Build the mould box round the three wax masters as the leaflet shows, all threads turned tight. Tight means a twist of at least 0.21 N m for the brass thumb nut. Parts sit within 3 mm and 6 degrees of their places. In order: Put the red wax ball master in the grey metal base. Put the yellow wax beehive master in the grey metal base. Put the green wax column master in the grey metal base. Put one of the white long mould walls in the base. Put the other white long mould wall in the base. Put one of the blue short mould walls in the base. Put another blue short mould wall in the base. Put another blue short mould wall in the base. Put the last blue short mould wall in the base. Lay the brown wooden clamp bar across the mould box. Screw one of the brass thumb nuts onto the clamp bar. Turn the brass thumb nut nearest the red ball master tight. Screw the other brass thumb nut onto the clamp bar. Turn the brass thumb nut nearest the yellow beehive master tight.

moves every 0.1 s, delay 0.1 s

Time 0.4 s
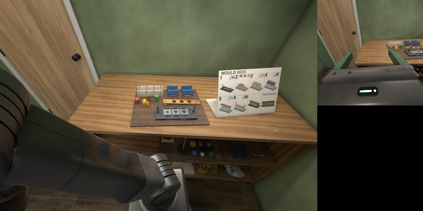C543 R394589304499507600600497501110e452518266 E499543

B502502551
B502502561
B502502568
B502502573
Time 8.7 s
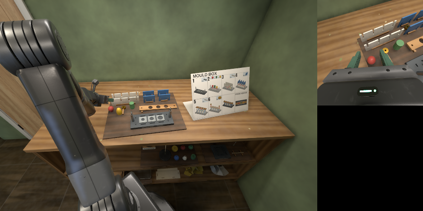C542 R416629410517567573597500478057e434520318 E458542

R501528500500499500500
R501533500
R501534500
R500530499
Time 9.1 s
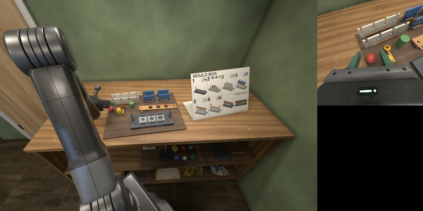C542 R416640411516566573598500478057e432525326 E458542

R500521499
R501512499
R501505499
hold
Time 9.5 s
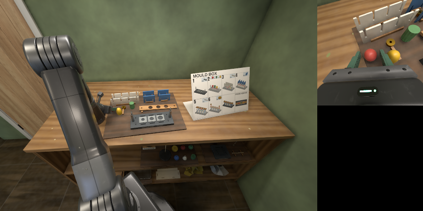C542 R416650411516566573598500478057e430531334 E458542

hold
hold
R500499499500500500475
hold
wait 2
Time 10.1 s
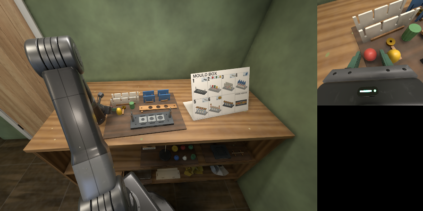C542 R416651411516567573598500478037e430531334 E458542

hold
hold
R500493499500500500496
R500483499
R501471499500501500500
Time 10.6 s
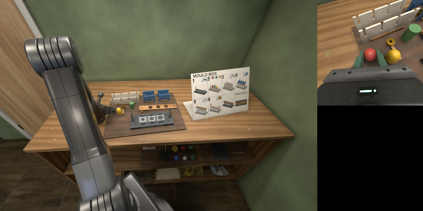C542 R416649411516567573598500478036e431529331 E458542

R501460499501502500500
R504454497501503500500
R510452495500504499500
R521458491500504499500
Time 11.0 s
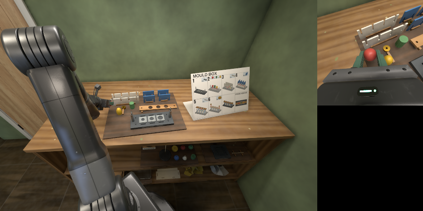C542 R417632411518566573597500476036e434520318 E458542

R533470485500504500500
R543482481500504500500
R547492480500504500500
R548498480500504500500
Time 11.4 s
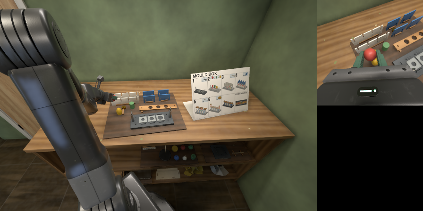C542 R432621404522567571595500470036e444514307 E458542

R548500479500504500500
R548500479500503500500
R548500479500503500500
R547503479500504499500
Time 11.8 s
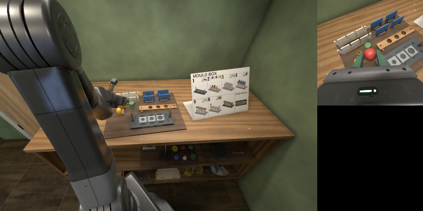C542 R452621396525566570594500466036e454511299 E458542

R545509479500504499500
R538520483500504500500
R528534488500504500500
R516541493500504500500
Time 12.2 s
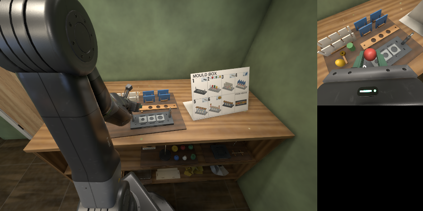C542 R470627388530566569592500460036e461511303 E458542

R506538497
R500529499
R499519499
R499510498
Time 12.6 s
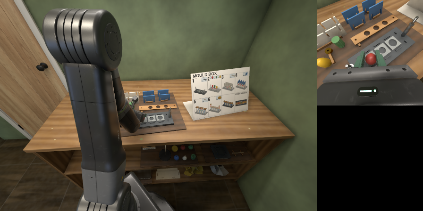C542 R473641387532566568591500458032e464516316 E458542

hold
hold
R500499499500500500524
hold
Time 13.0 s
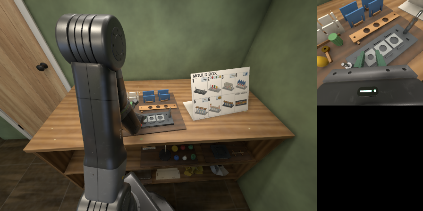C542 R473643387532566568591500458032e465518319 E458542

hold
hold
hold
R499500499
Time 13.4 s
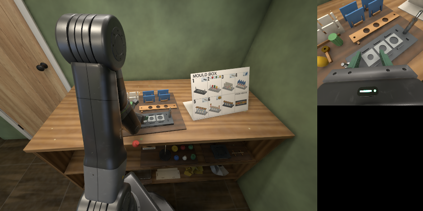C542 R473643387532566568591500458056e465518319 E458542

hold
hold
hold
hold
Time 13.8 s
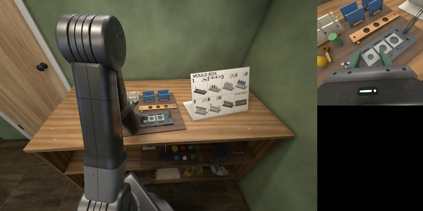C542 R473643387532566568591500458056e465518319 E458542

hold
hold
hold
hold
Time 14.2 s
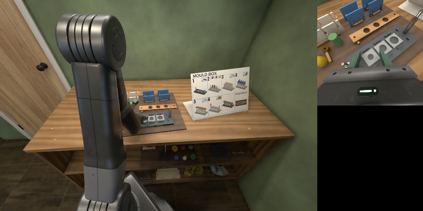C542 R473643387532566568591500458056e465518319 E458542

hold
hold
hold
hold
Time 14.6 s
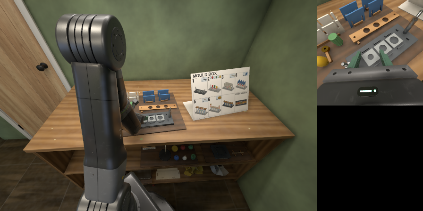C542 R473643387532566568591500458056e465518319 E458542

hold
hold
hold
hold
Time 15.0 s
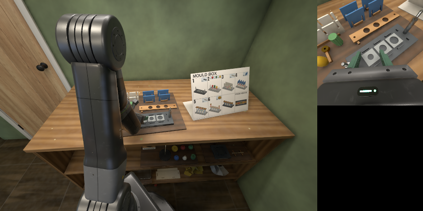C542 R473643387532566568591500458056e465518319 E458542

hold
hold
E502501
E513503
E533507
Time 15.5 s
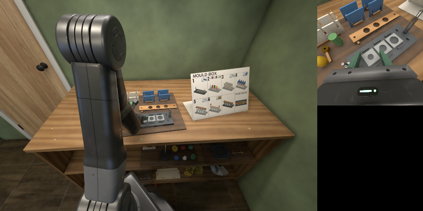C542 R474643387532566568590500457056e465518319 E458542

E558512
E585518
E611523
E633528
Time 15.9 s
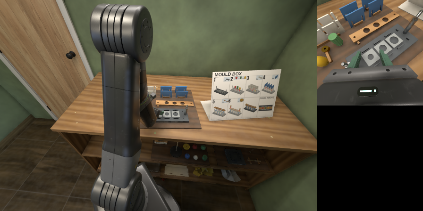C545 R515642388548566557577500436056e489517325 E473545

E652532
E665534
E674536
E677537
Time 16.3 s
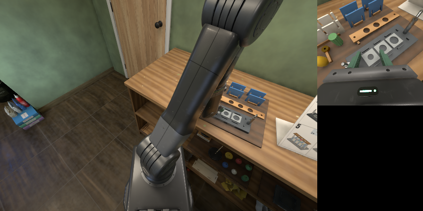C553 R607640347573566516522500402056e549514312 E510553

E675536
E667535
E654532
E637529
